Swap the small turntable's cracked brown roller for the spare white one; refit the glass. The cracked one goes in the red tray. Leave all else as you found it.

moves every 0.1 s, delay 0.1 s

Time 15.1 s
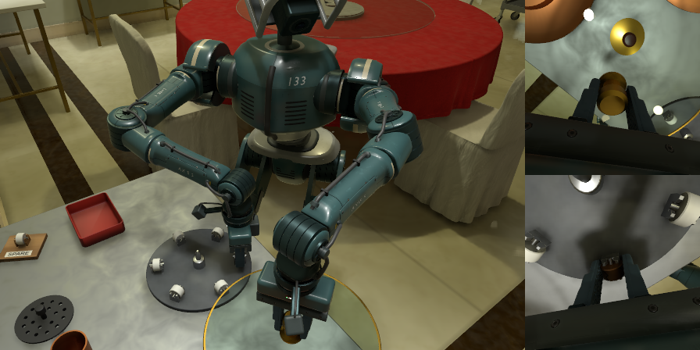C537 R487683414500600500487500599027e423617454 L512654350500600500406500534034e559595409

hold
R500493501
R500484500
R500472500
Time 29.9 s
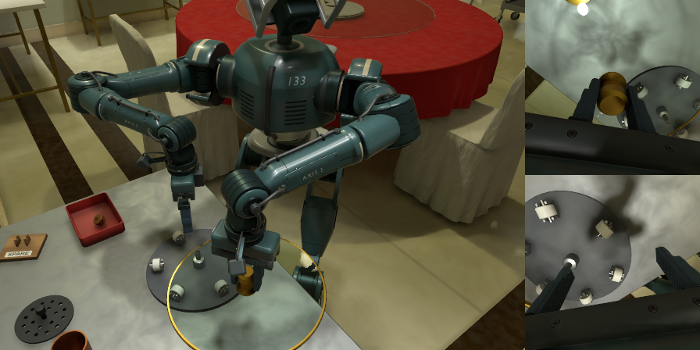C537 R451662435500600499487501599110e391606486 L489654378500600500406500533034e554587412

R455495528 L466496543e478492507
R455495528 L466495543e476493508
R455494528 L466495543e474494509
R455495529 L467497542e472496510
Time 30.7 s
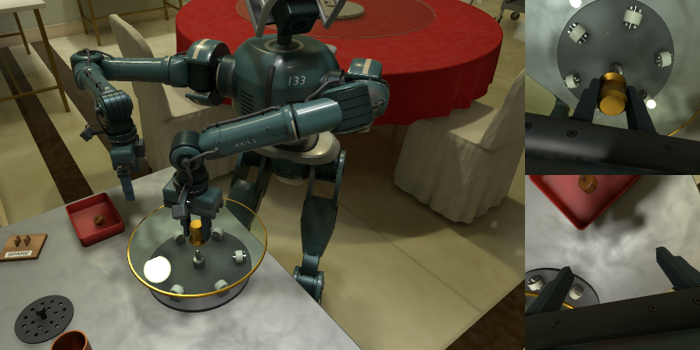C537 R415658458500600499487501599110e381609526 L463660410500600500406500534034e535587417

R492498505 L501506500e497502500
R498499502
hold
hold
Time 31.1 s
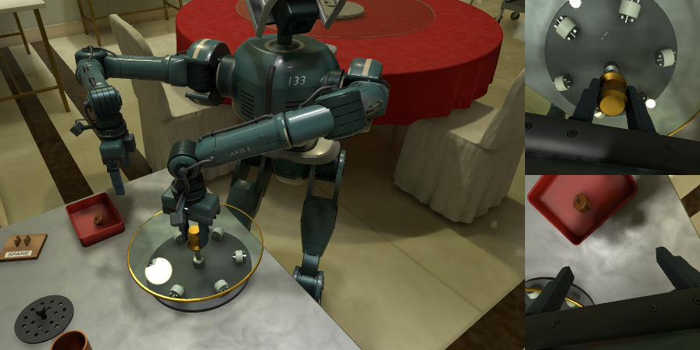C537 R411657459500600500487501599110e381609529 L463664410499600500406500534034e535588417

hold
hold
hold
R501501500
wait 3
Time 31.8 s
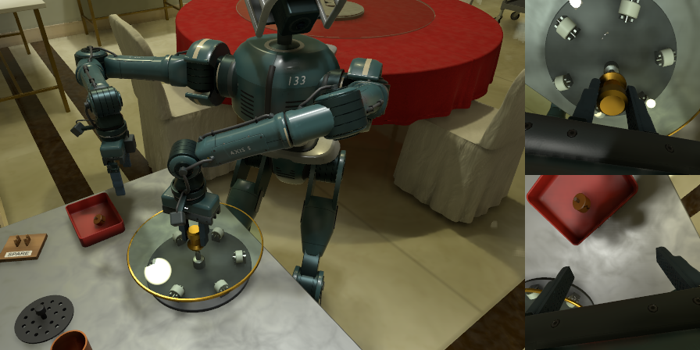C537 R412658459500600500487500599110e381609528 L463663410499600500406500534034e535588417

L500501500
L500506500
L500511501
L500512501
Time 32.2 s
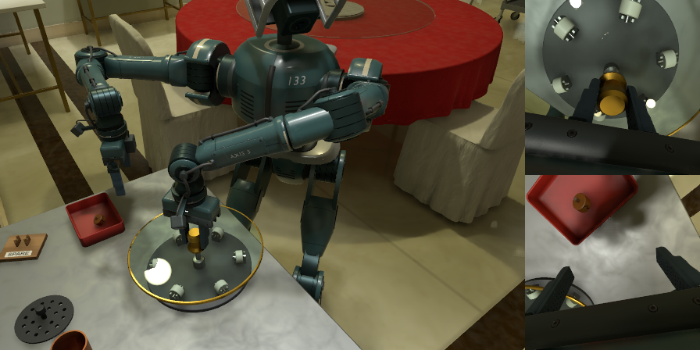C537 R412658459500600500487500599110e381609528 L463667410499600500406500534034e534590417

L500512501
L501509500
hold
L500498500
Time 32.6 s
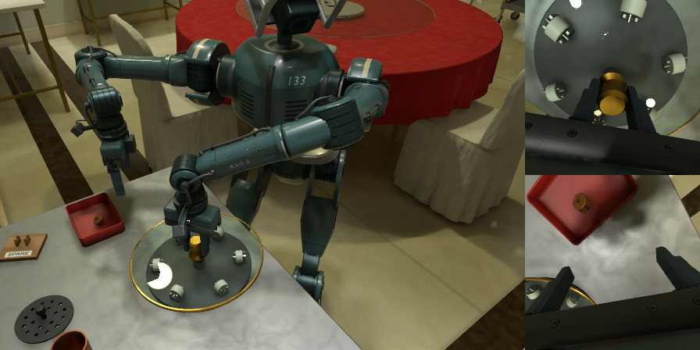C537 R412658459500600500487500599110e381609528 L463672410499600500406500534034e534592416

hold
hold
hold
L500501501500500500517
hold
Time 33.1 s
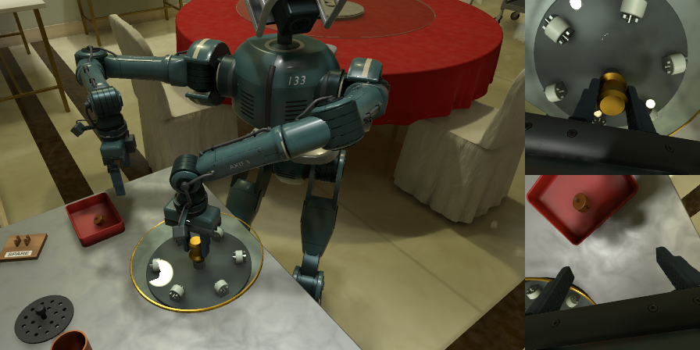C537 R412658459500600500487500599110e381609528 L463672410499600500406500534034e534593416

hold
hold
hold
hold
L501498500500500500540
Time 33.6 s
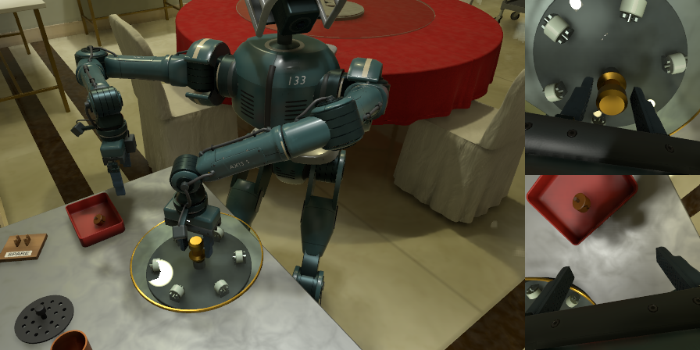C537 R412658459500600500487500599110e381609528 L463672410499600500406500534051e534593416

L500491500500500500540
L500480499500500500540e502487503
L500466500500500500540e503480505
L505459503500500500537
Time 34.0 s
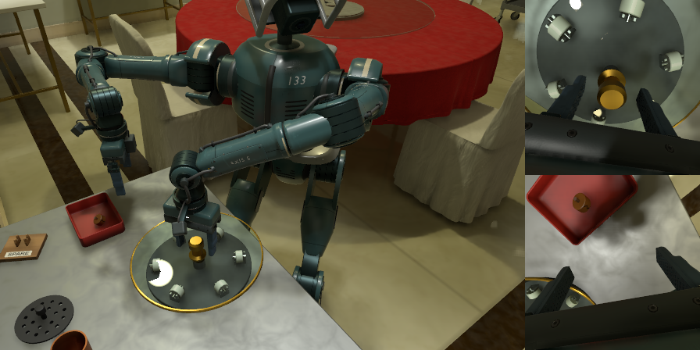C537 R412658459500600500487500599110e381609528 L463667410499600500406500534077e535588417

L517462512
L529469520
L535478525
L533485524e530479502
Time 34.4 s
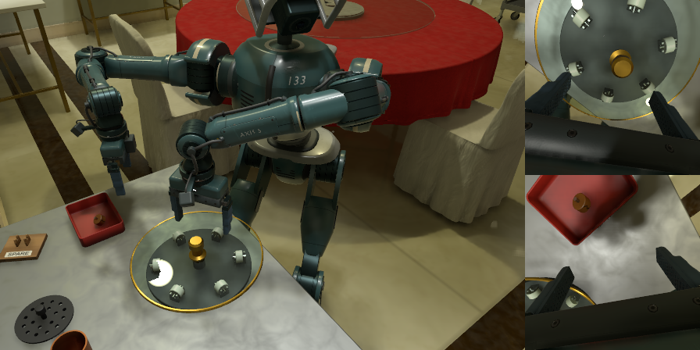C537 R412658459500600500487500599110e381609528 L471652416499600499406499534110e546578417

L526491518501500499500
L516495511
hold
hold
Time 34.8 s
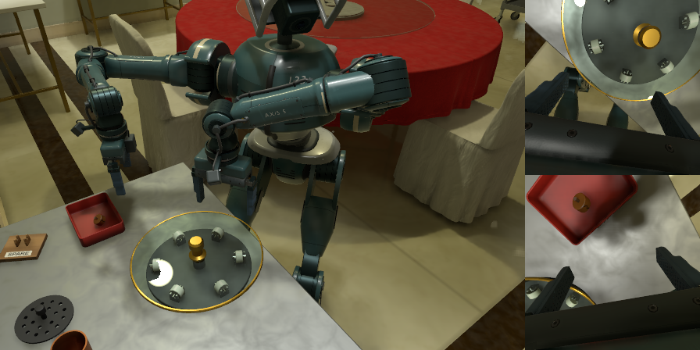C537 R412658459500600500487500599110e381609528 L480648423499600500406499534110e553574418

hold
hold
hold
L500501500
L500501499
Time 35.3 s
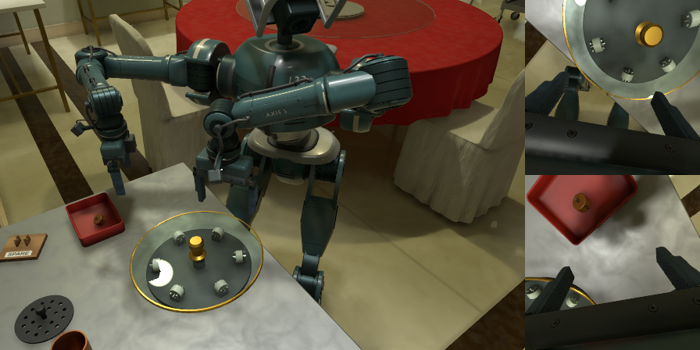C537 R412658459500600500487500599110e381609528 L480648423500600500406500534110e552574418

hold
hold
hold
hold
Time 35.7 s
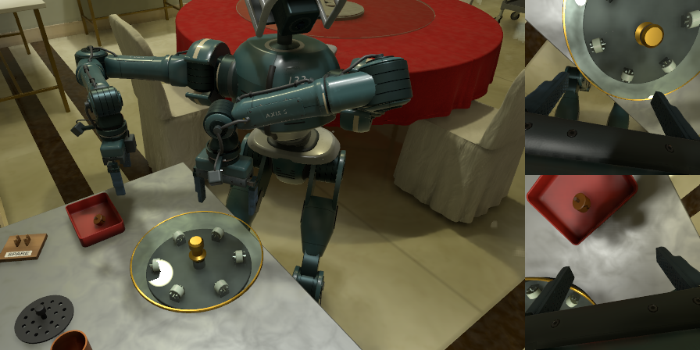C537 R412658459500600500487500599110e381609528 L480649422500600500406500534110e552574418

hold
hold
hold
hold
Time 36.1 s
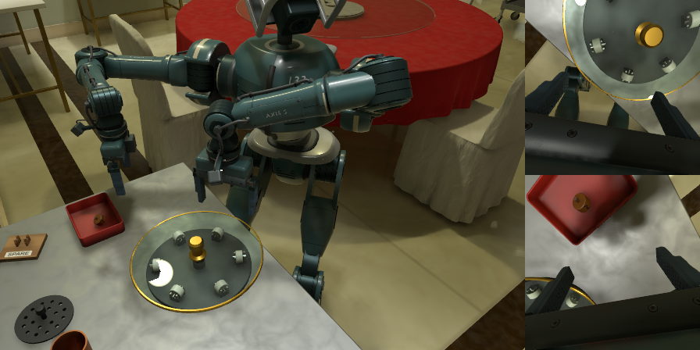C537 R412658459500600500487500599110e381609528 L480649422500600500406500534110e552574418

done
